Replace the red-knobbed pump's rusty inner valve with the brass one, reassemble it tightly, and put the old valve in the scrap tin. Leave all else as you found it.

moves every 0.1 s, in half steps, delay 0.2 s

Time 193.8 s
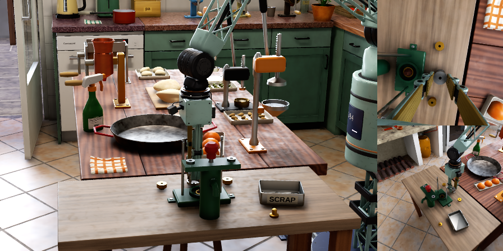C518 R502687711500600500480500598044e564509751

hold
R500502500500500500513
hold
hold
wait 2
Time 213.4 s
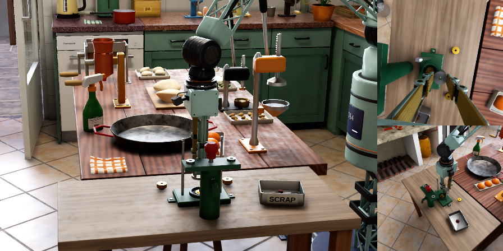C518 R506673692500600501480499598044e572506743

R506508477
R504514482
R502518488
R500524494
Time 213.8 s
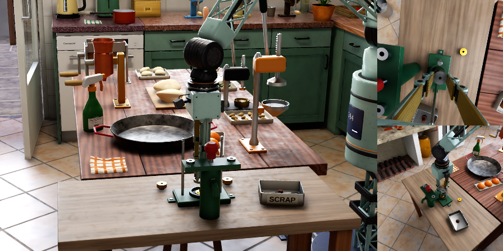C518 R508673685500600501480499598044e574508739

R501524498
R500516500497500501500
hold
hold
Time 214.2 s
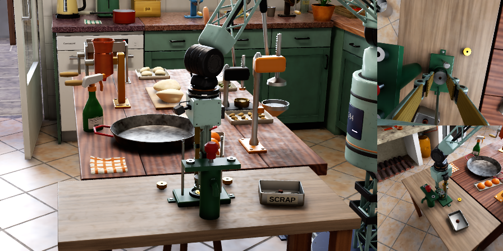C518 R508678683500600501480500598044e573511737

hold
R500506500
R502512501
R500514500
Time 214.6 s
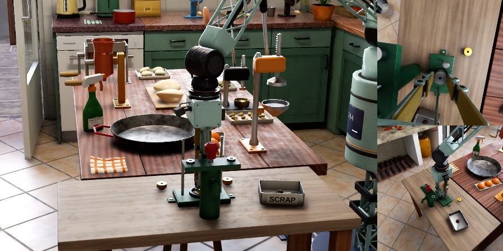C518 R508679683500600499480501598044e573511737

R500512500
R500510500
R500510500
hold
